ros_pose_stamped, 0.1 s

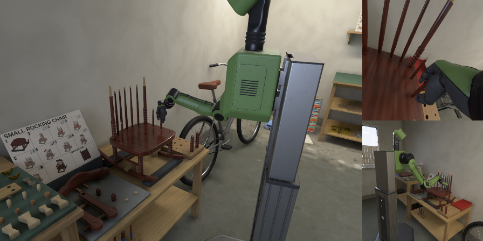R 562 -407 232, 8 -2 -100, 71 -70 7, 30, tips 15 24 125, 24 69 126, 6 69 125, -10 41 66. Base. Camera 17 917 838, 27 -88 -39, -95 -31 3
pose: {position: {x: 0.5621, y: -0.4070, z: 0.2322}, orientation: {x: 0.922, y: 0.385, z: 0.033, w: 0.024}}
gripper: {position: 0.0296}
thumb: {thumb_x: 0.0147, thumb_y: 0.0243, thumb_z: 0.1246}
index: {index_x: 0.0238, index_y: 0.0690, index_z: 0.1256}
middle: {middle_x: 0.0059, middle_y: 0.0688, middle_z: 0.1253}
ring: {ring_x: -0.0098, ring_y: 0.0405, ring_z: 0.0657}
base: {forward: 0.0000, left: 0.0000, turn_left: 0.000}

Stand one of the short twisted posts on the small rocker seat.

pose: {position: {x: 0.5625, y: -0.4063, z: 0.2480}, orientation: {x: 0.927, y: 0.373, z: 0.033, w: 0.024}}
gripper: {position: 0.0299}
thumb: {thumb_x: 0.0147, thumb_y: 0.0244, thumb_z: 0.1246}
index: {index_x: 0.0238, index_y: 0.0691, index_z: 0.1256}
ring: {ring_x: -0.0098, ring_y: 0.0408, ring_z: 0.0653}
